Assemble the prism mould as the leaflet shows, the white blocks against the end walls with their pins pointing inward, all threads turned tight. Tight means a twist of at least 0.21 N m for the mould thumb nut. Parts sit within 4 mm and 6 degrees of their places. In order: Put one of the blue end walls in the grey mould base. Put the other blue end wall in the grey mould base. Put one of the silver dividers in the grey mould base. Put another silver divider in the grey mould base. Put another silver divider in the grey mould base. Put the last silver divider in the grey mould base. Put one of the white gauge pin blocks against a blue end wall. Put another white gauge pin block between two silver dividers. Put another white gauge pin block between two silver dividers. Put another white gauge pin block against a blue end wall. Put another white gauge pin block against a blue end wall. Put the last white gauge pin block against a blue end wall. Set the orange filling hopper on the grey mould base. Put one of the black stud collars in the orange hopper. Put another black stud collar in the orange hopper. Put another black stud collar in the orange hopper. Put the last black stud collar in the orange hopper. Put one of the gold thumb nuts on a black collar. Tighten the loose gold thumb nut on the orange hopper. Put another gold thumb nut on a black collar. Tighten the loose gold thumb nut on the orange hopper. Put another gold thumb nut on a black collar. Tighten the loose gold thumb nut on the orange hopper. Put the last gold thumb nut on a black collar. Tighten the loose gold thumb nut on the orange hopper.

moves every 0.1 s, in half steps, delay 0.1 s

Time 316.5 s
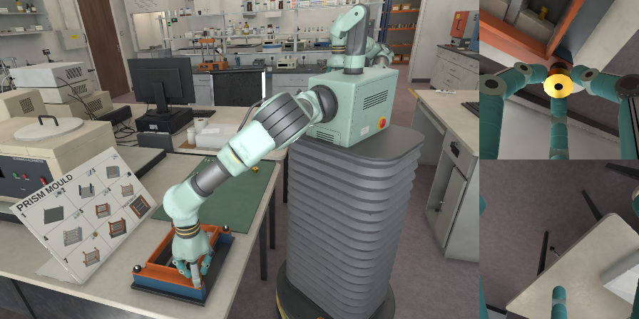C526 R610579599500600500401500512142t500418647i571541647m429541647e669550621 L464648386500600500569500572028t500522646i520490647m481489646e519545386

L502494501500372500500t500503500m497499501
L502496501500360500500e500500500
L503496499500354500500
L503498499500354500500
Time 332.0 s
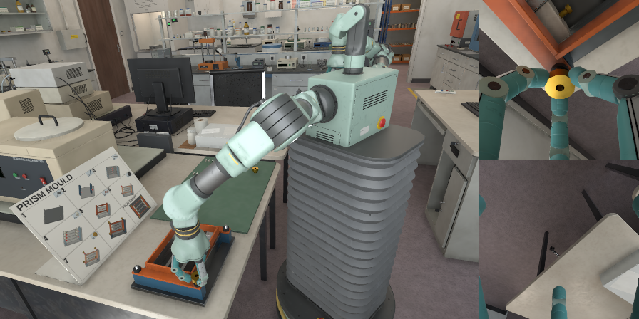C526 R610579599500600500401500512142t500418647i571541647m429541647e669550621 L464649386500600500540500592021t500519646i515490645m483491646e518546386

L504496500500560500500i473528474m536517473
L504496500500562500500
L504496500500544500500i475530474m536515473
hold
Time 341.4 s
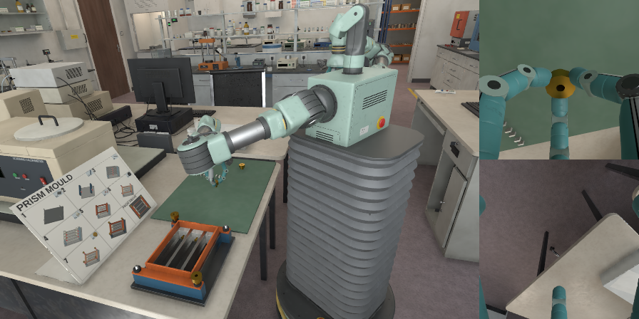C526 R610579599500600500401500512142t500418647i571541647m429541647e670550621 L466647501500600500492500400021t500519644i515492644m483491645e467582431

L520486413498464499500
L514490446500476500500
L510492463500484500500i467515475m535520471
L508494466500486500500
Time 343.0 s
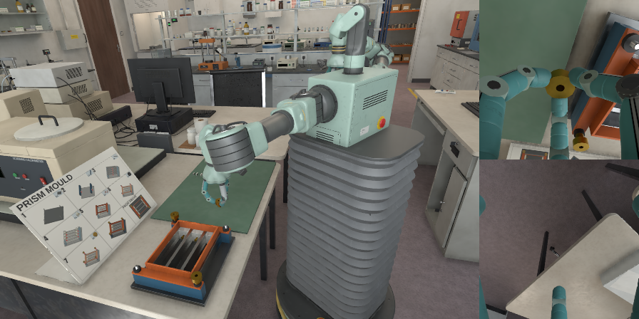C526 R610579599500600500401500512142t500418647i571541647m429541647e669550621 L475642461500600500549500413021t500519644i515491644m483491645e495564396

L527500399500458500500e607502445
L519510424500470500500e577508463
L512516450498480499500e548510477
L506512476e522512491
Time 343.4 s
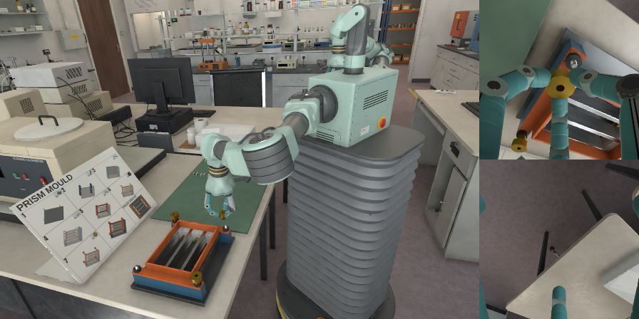C526 R610579599500600500401500512142t500418647i571541647m429541647e669550621 L479643443500600500569500428021t500519644i515491644m483491645e514565385

Le506504496
L502498496
hold
hold
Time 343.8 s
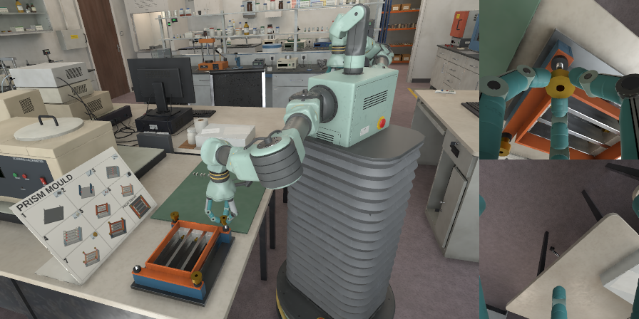C526 R610579599500600500401500512142t500418647i571541647m429541647e669550621 L480645440500600500572499431021t500519644i515491644m483491645e517567384

hold
hold
L502498501
L504498502t500476486m536519470
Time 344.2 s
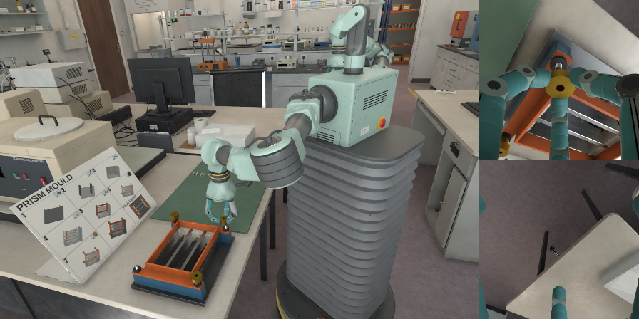C526 R610579599500600500401500512142t500418647i571541647m429541647e669550621 L480645440500600500572499431021t500519644i515491644m483491645e517566384

hold
L502496501
hold
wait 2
L505506498501500503500e507514499
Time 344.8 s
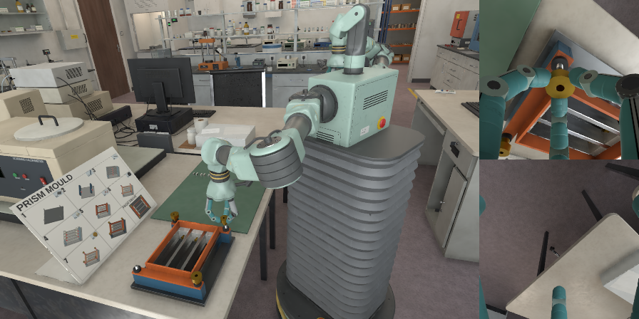C526 R610579599500600500401500512142t500418647i571541647m429541647e669550621 L480645440500600500572499431021t500519644i515491644m483490645e517566384

L507514499503500504500e513522496
L507518499e514524494
L505516498e508520497
L503510499
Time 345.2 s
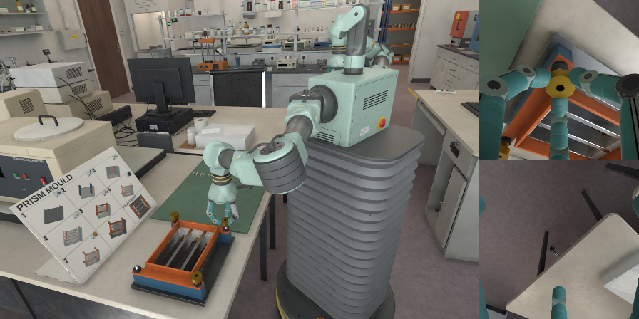C526 R610579599500600500401500512142t500418647i571541647m429541647e669550621 L481647441499600501572501431021t500519644i515491644m483490645e518569384

hold
hold
hold
L502502496500532500500
L502502496500568500500
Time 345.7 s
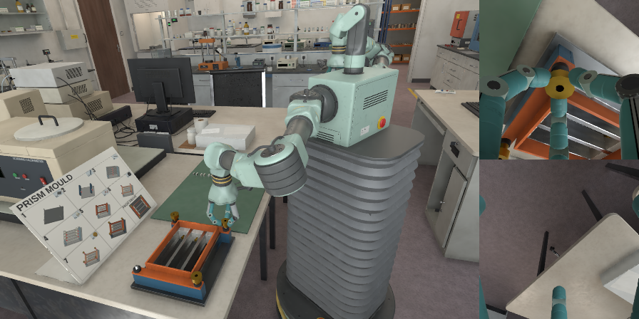C526 R610579599500600500401500512142t500418647i571541647m429541647e669550621 L481648441499600501572502431021t500519644i515491644m483490645e519571384

L503502499500608500500
L503502499501630498500t500477487i466514474m535520470e478454509
L503502499501644498500
L503502499500648500500
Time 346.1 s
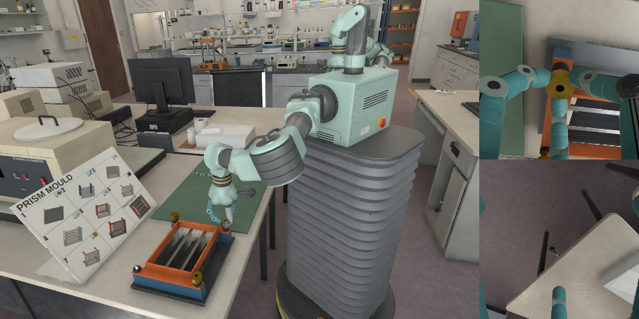C526 R610579599500600500401500512142t500418647i571541647m429541647e669550621 L481648441499600501528501404021t500519644i515491644m483490645e516564384

L503502499500648500500
L502502501500648500500e468454519
L502502501500650500500
L504502502500650500500
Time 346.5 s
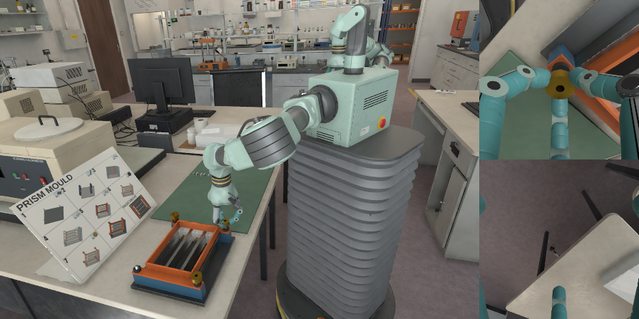C526 R610579599500600500401500512142t500418647i571541647m429541647e669550621 L481648440500600501444501417021t500519644i514491644m483491645e512555387

L504502502500650500500e471464521
L504502502500648500500
L505502503500650500500
L505502503500650500500
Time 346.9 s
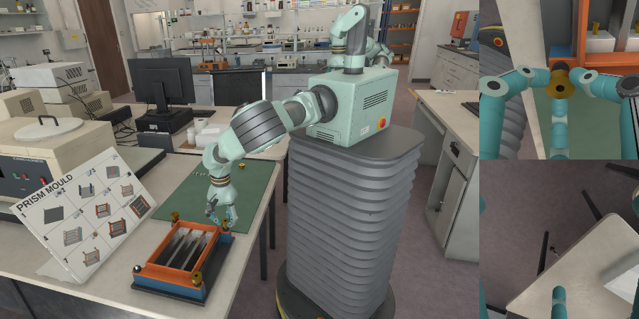C526 R610579599500600500401500512142t500418647i571541647m429541647e669550621 L480648440501600500400501492021t500519644i514491644m483491645e508548390

L505502503500650500500
L506502501498650499500e471470526
L508502502498650499500
L508502502500648500500
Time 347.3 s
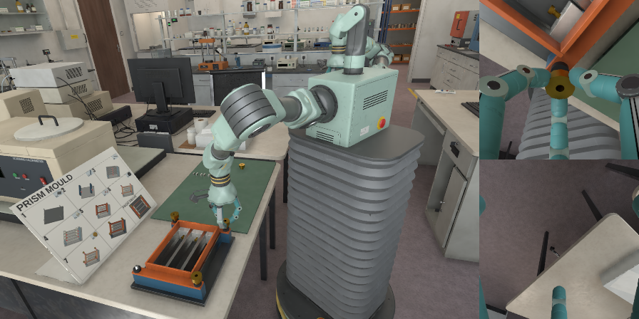C526 R610579599500600500401500512142t500418647i571541647m429541647e669550621 L480648440500600499431501572021t500519644i515491644m483491645e503541394

L509502500501648498500
L509502500501648498500
L507502499498650499500t499478488i466514475m536518471e472472533
L507502499500650500500
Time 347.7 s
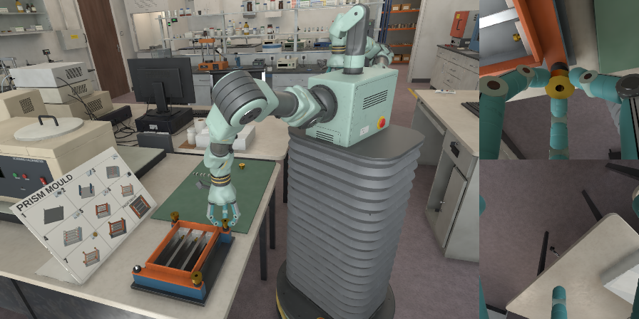C526 R610579599500600500401500512142t500418647i571541647m429541647e669550621 L480648440499600499513501599021t500519644i515491644m483490645e499536399

L508502497500650500500
L508502497500644500500
L506502496500628500500
L506502496498604499500
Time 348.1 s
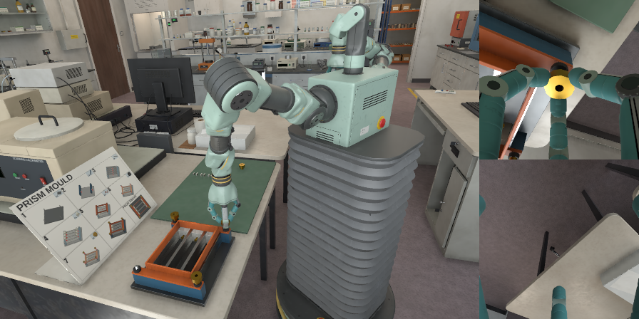C526 R610579599500600500401500512142t500418647i571541647m429541647e669550621 L480648441498600499585502553021t500519644i515491644m484490645e495530405

L505502498498566499500
hold
L506502496501510498500
hold
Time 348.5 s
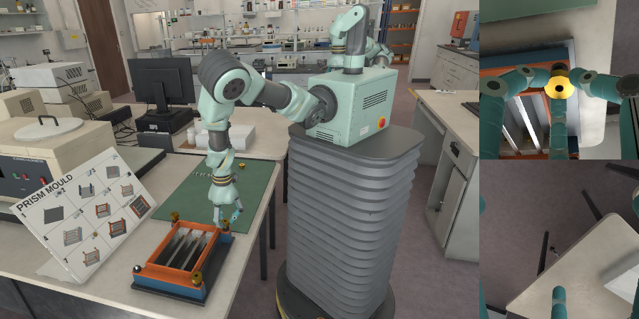C526 R610579599500600500401500512142t500418647i571541647m429541647e669550621 L480648441498600499600502508021t500519644i515491644m483489645e491527410

hold
hold
Lt499483491i473513482m528516479
L504500497t500494498i490504496m511506495
L504500497500496500500t500501500i501500500m500500501
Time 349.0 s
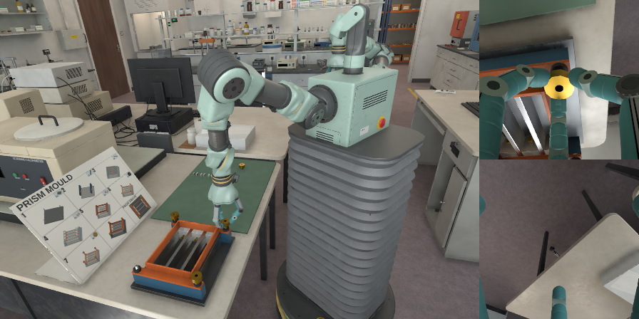C526 R610579599500600500401500512142t500418647i571541647m429541647e669550621 L480648441498600500600502507022t500519644i515491645m483489645e491527410

L504500497500488500500t500502500i501499500m499499500
L504500497500460500500t500503500i502499500m498499500
L504500497501428498500t500504500i502498500m497499500
L504498497501394498500t500503500m497499500
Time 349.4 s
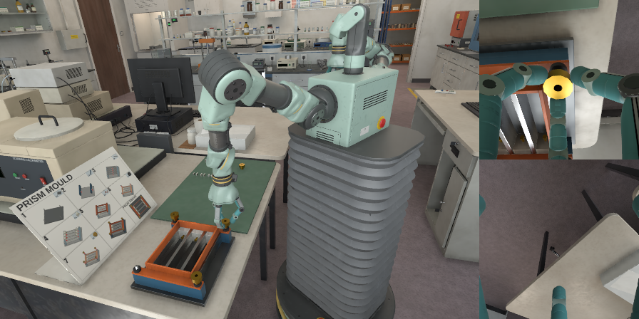C526 R610579599500600500401500512142t500418647i571541647m429541647e669550621 L480648440498600500598502521028t500522644i519489645m481488645e492527409

L502496496500372500500t500501500i500498499
L501496498500360500500
L503498499500354500500e527538460
L503498499501352498500i499500500
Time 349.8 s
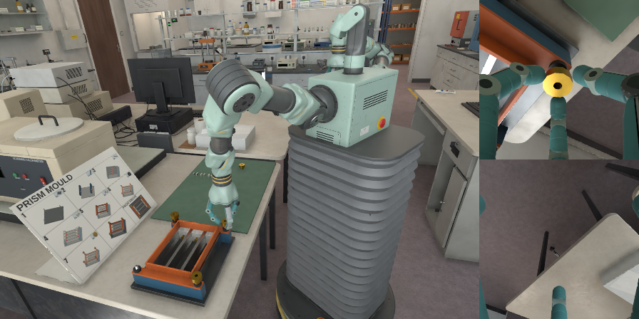C526 R610579599500600500401500512142t500418647i571541647m429541647e669550621 L481648440499600499557501582032t500524644i520487645m479487646e496531403

L503498499500352500500
L501496498500354500500t500502501i503499501m498499500
L500496500500354500500t500503501
L500498500500352500500e524540470
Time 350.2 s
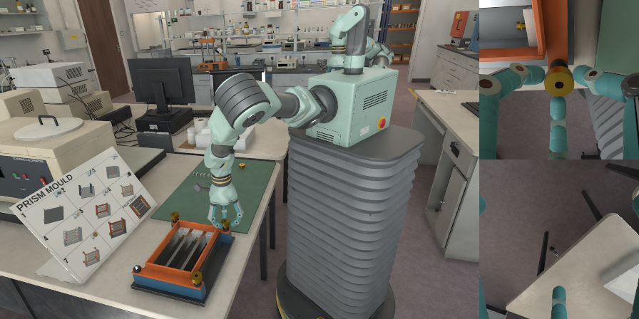C526 R610579599500600500401500512142t500418647i571541647m429541647e669550621 L481648440500600499471501596034t500524645i521487645m478486646e501537397

L502498501500352500500t500503501i503499501m498500501
L503498499500352500500m498500501
L503496499500354500500t500502501
L501496498500354500500e522540480
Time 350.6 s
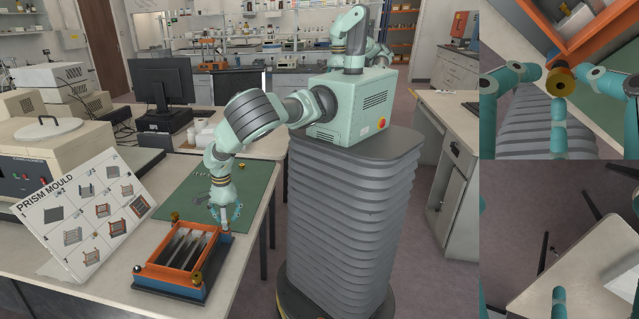C526 R610579599500600500401500512142t500418647i571541647m429541647e669550621 L481648440501600500407501537039t500528646i524486646m476486646e505544392

L500498500500354500500i501500500
L500498500500352500500t500501500
L500498500500352500500e520544483
L503498499500352500500
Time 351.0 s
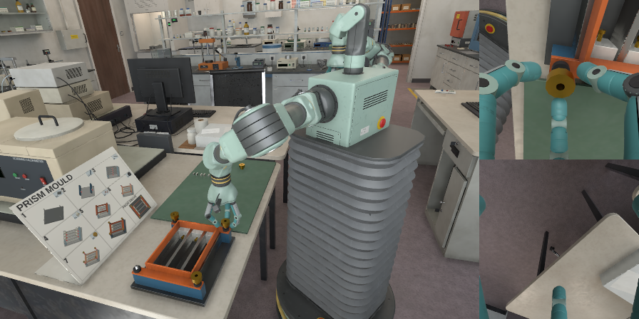C526 R610579599500600500401500512142t500418647i571541647m429541647e669550621 L480648440500600500412501452041t500529646i525486646m475486646e509551389

L503498499500352500500
L503498499500352500500e520548488
L500496500500354500500
L500498500500354500500e519556489
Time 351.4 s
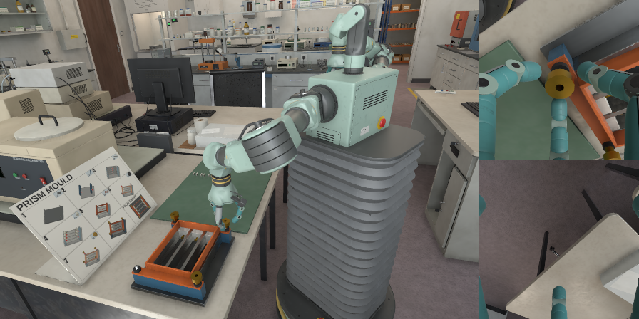C526 R610579599500600500401500512142t500418647i571541647m429541647e669550621 L481648440500600500483500401041t500529646i525486646m475486646e513558386

L501498498500356500500
L500498500500372500500
L501498498500398500500e517558497
L501498498501438498500
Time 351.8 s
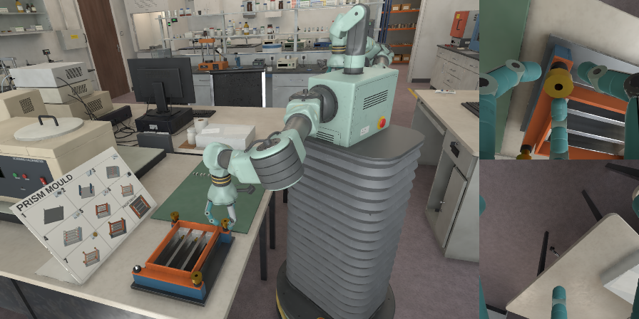C526 R610579599500600500401500512142t500418647i571541647m429541647e669550621 L480648440499600500561500421041t500529646i525486646m475486646e517567384

L501498498501470498500
hold
hold
hold
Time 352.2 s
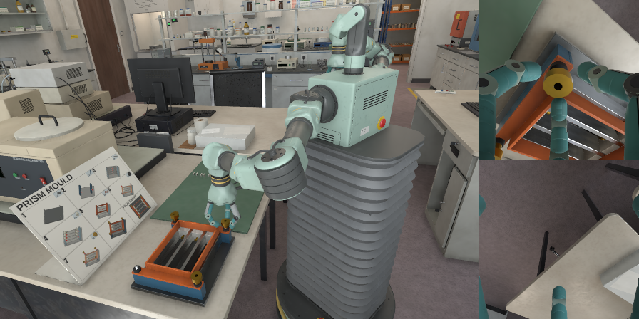C526 R610579599500600500401500512142t500418647i571541647m429541647e669550621 L480648440500600500576500435041t500529646i525486646m475486646e519573384

L503498499499498502500t500492500i493504500m507504500e502510501
L503498499499494502500t500489500i490506500m510506500e504518502
L503498499500498500500t500491500i493504500m507504500e504518500
L503498499500504500500t500492497i490506495m511506495
L501498498500510500500t500484491i478512486m522512486
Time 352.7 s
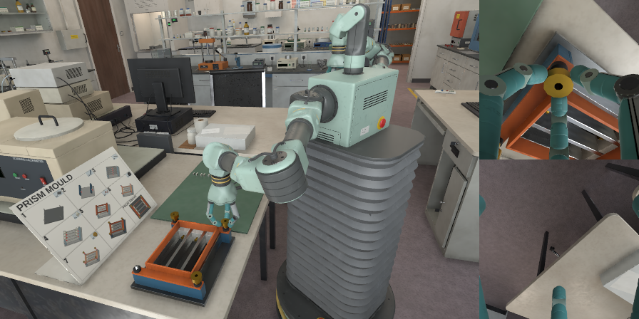C526 R610579599500600500401500512142t500418647i571541647m429541647e669550621 L480648440500600500577500436026t500521647i519489647m482490647e519575384

L501498498500518500500t500475485i469518476m531518476
L501496498500544500500t500475485i469518476m531518476
L500496500500572500500i469518477
L500496500500606500500t500473483i466519473m534520472
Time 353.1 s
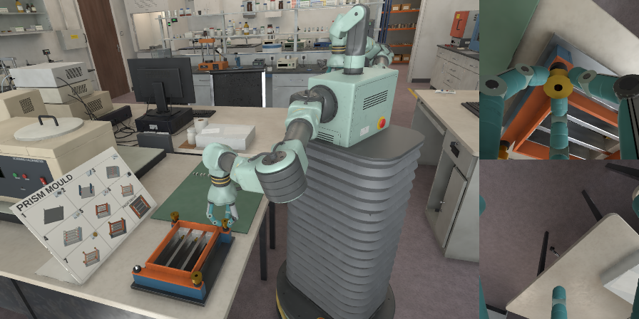C526 R610579599500600500401500512142t500418647i571541647m429541647e669550621 L480648440500600500569500428022t500519645i517491645m484490645e519574384

L500496500500628500500i465519473e480452503
L503496499502640501500
L503496499502644501500
L503496499500646500500e476448512
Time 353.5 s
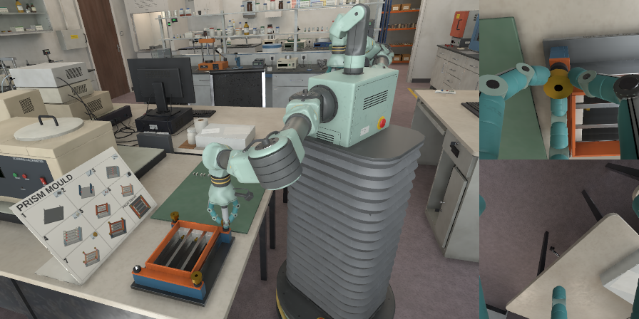C526 R610579599500600500401500512142t500418647i571541647m429541647e669550621 L480648440500600500506500400021t500518645i517491645m484490645e516566384

L503496499500646500500
L503496499500646500500
L504496500500646500500e480456512
L504496500499646502500
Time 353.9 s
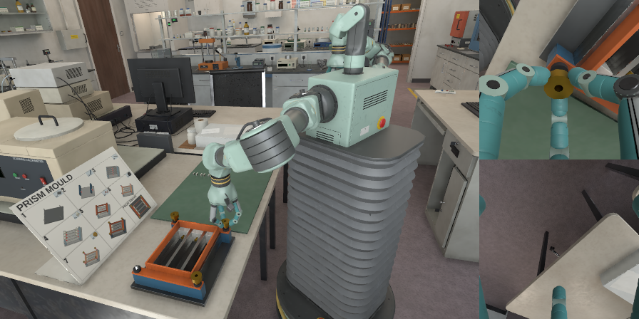C526 R610579599500600500401500512142t500418647i571541647m429541647e669550621 L480648440500600500427500432021t500518645i516491645m483491645e512557387

L504496500500646500500
L504496500500646500500
L505496498500646500500e479460519
L505496498500644500500
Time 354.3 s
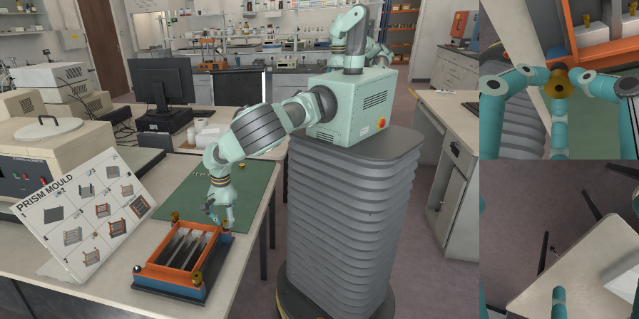C526 R610579599500600500401500512142t500418647i571541647m429541647e669550621 L480648440500600500401500513021t500519645i516491645m483491645e508549390

L505496498500644500500
L504496497500646500500i466517473m535519471
L504496497500646500500e479464523
L504496497500646500500
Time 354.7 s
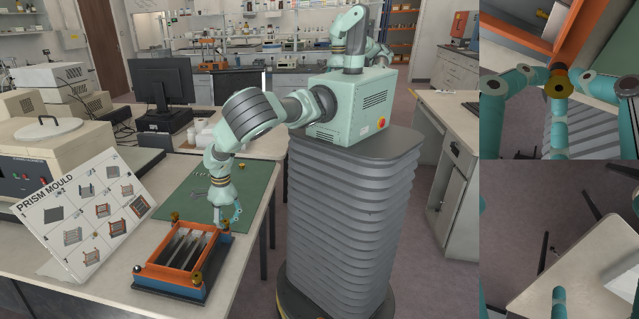C526 R610579599500600500401500512142t500418647i571541647m429541647e669550621 L480648440500600500447500585021t500519645i516491645m483491645e504543394

L504496497500646500500
L505496496500646500500
L505496496500646500500
L504496497502644501500e478468529
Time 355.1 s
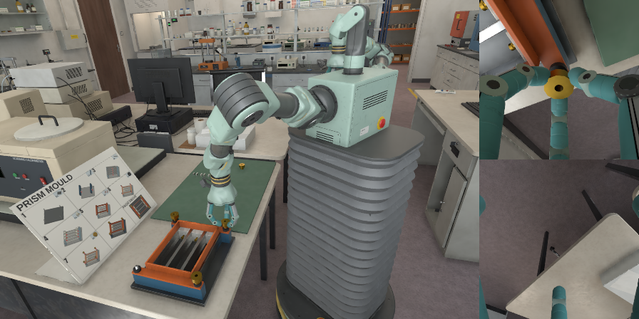C526 R610579599500600500401500512142t500418647i571541647m429541647e669550621 L480648440500600500532500595021t500519645i516491645m483491645e500537398

L502496496502642501500
L502496496500624500500
L502496496499600502500
L502496496499562502500
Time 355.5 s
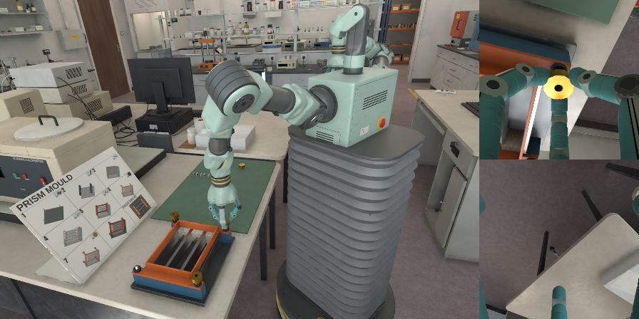C526 R610579599500600500401500512142t500418647i571541647m429541647e669550621 L480649440500600500592499539021t500518645i516491645m483491645e495531404

hold
L502496496500510500500
hold
hold
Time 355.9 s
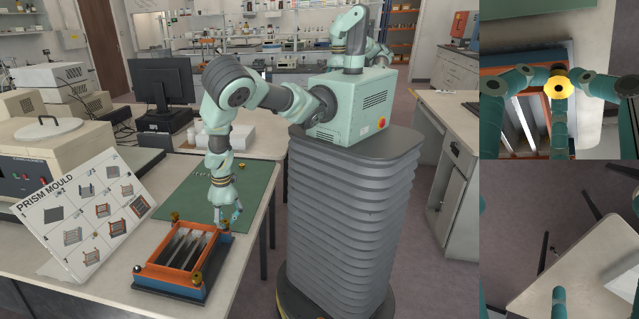C526 R610579599500600500401500512142t500418647i571541647m429541647e669550621 L480649440500600500599500512021t500518645i516491645m483491645e494530406

hold
L502494496t500479488i473514482m528516480
Lt500493497i490505495m511506495
L502492496500494500500t500501500i501500500m499500500
L502492496500486500500t500502500i501499500m498499500
L501494498500460500500t500503500i502499500m497499500
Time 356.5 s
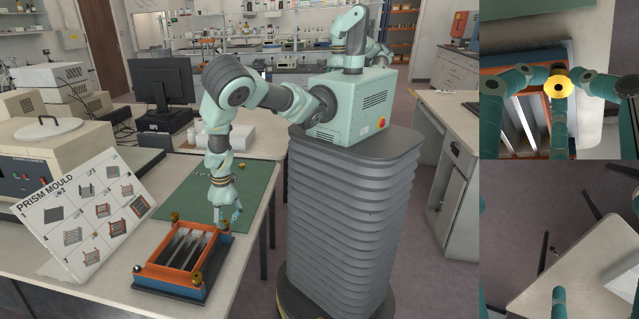C526 R610579599500600500401500512142t500418647i571541647m429541647e669550621 L480648440500600500599500512024t500520645i518490646m483490646e494529406

L501494498500430500500t500503500i502498500m497498500
L501494498500396500500i501498499
L503496499500372500500e528532463
L503496499500358500500t500501500i501499500m498499500
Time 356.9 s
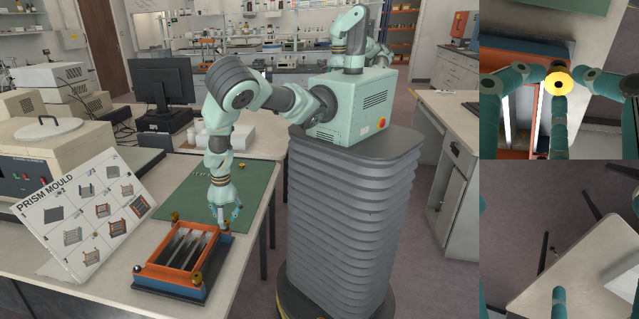C526 R610579599500600500401500512142t500418647i571541647m429541647e669550621 L480648440500600500589500546031t500524646i521489646m480488646e496531404

L503498499500354500500t500502501i502499501m497499501
L503498499500354500500t500503501i502498501
L503498499500356500500i502498501m498499501
L502498501500356500500t500502500m499499500e521540472
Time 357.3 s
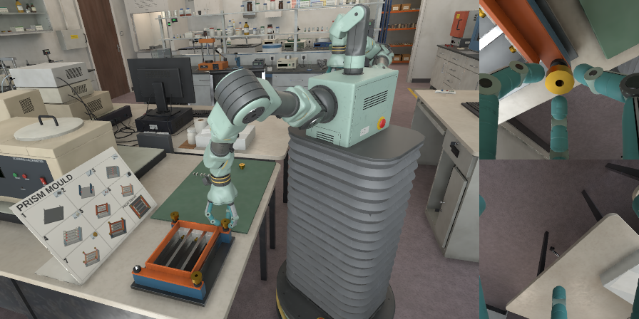C526 R610579599500600500401500512142t500418647i571541647m429541647e669550621 L480647440500600500522500598035t500525646i522487646m477487646e501536397

L503498499500354500500
L503498499500354500500t500501500i501500500
L501500498500354500500
L500498500500354500500e520542479
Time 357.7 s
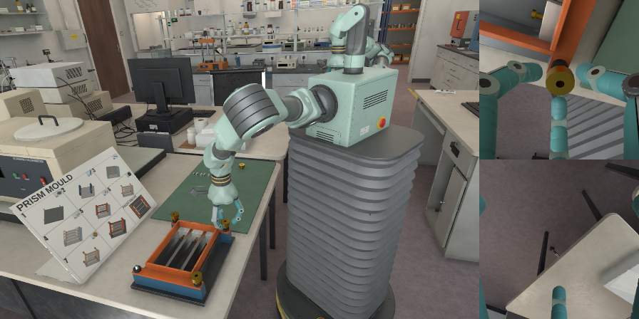C526 R610579599500600500401500512142t500418647i571541647m429541647e669550621 L480647440500600500439500579038t500527646i523486646m476486647e505543393

L502498501500354500500
L502498501500354500500
L503498499501354498500e520544483
L501498498501354498500
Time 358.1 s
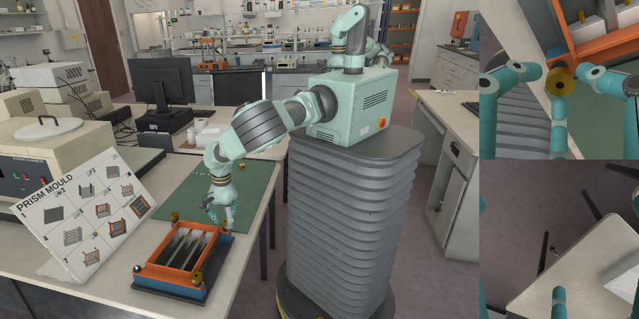C526 R610579599500600500401500512142t500418647i571541647m429541647e669550621 L480648440500600500400500503039t500528646i524486646m476486647e509550389

L501498498500354500500e522550484
L500498500500354500500
L502498501500354500500
L500498500500354500500e520554488
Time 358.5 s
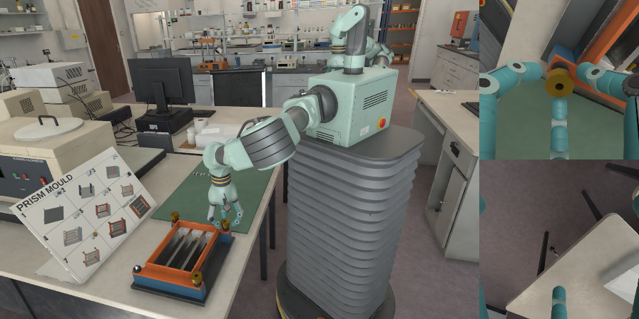C526 R610579599500600500401500512142t500418647i571541647m429541647e669550621 L480648440500600500434500425039t500528646i524486646m476486647e513558386

L501500498500354500500
L501500498501354498500
L501500498501358498500
L503500499501376498500e514550498
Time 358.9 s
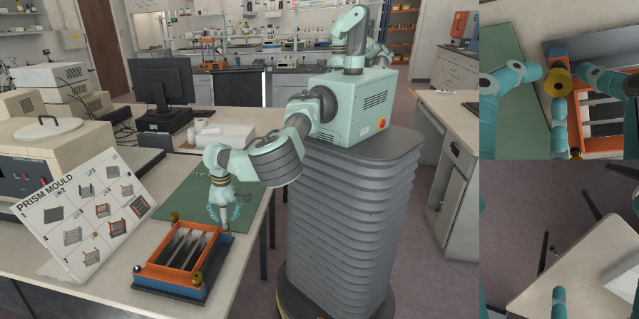C526 R610579599500600500401500512142t500418647i571541647m429541647e669550621 L480648440500600500516500401039t500528646i524486646m476486647e517567384

L501500498500400500500
L501500498500438500500
L501500498500470500500
hold
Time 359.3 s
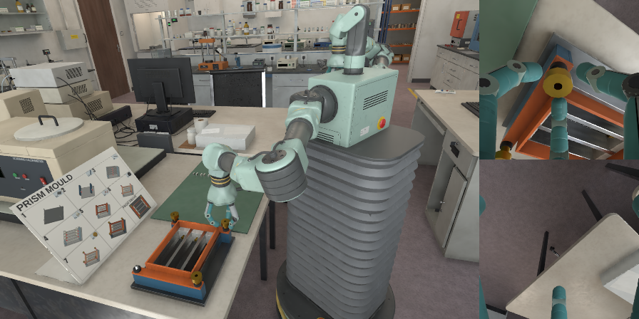C526 R610579599500600500401500512142t500418647i571541647m429541647e669550621 L480648440500600500572500431039t500528646i524486646m476486647e519574384

hold
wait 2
L503498499500496500500t500495500i496502500m504502500
L503498499500494500500t500491500i493504500m507504500
L503498499500498500500t500492497i490506496m510506496
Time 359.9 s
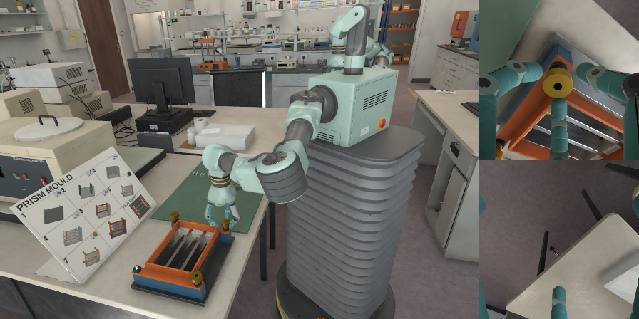C526 R610579599500600500401500512142t500418647i571541647m429541647e669550621 L480649440500600500575500434038t500527646i523487646m477487646e519575384

L500498500500504500500t500482492i476514487m524514487
L500496500500510500500t500474485i467519476m532518476
L501496498500518500500t500480490i473515483m525514484
L501496498499544502500
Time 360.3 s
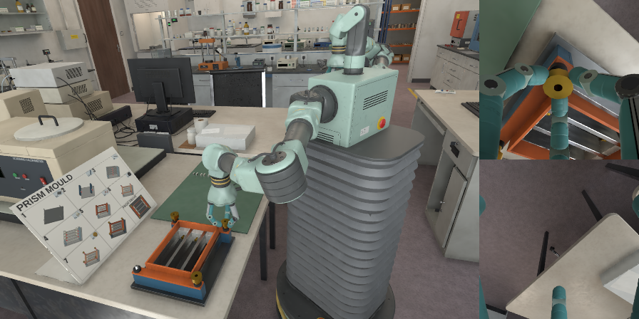C526 R610579599500600500401500512142t500418647i571541647m429541647e669550621 L480649440500600500575500434022t500519645i518491645m484491645e519575384

L503496499499572502500
L502496501499606502500t500479489i473517482m527513483e482460504
L502496501500628500500t500481490i475518483m527511484
L503496499500640500500i477518483m527510484
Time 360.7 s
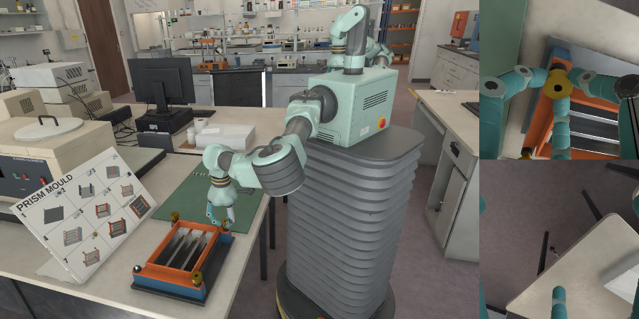C526 R610579599500600500401500512142t500418647i571541647m429541647e669550621 L480649440500600500545500411022t500518645i516488645m483493645e517570384

L503496499500644500500m527509484e480450508
L503496499500644500500
L503496499500646500500t500478488i474521480m531511481
L505496498500646500500t500481490i477519483m528509484
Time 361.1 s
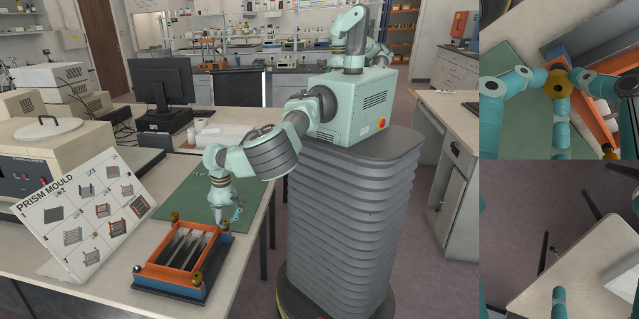C526 R610579599500600500401500512142t500418647i571541647m429541647e669550621 L480649440500600500462500407022t500518645i516489645m483493645e514561385

L505496498500646500500t500478488i474521480m531510480e479454514
L505496498500644500500t500476486i471523476m534512477
L505496498500644500500t500473483i468524472m537514473
L505496496500644500500e479460519
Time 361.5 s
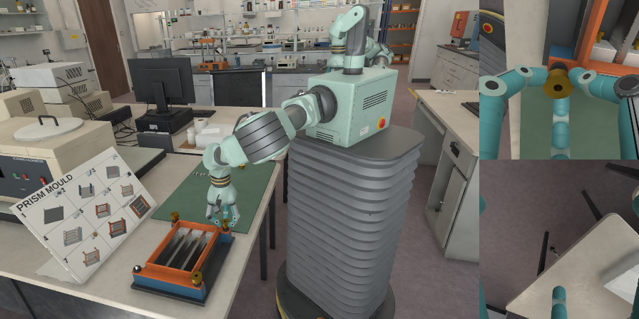C526 R610579599500600500401500512142t500418647i571541647m429541647e669550621 L480649440500600500405500470021t500518645i516489645m483493645e510553388

L505496496500646500500m536513473
L505496496500646500500
L503496495500646500500
L503496495500646500500e481466519
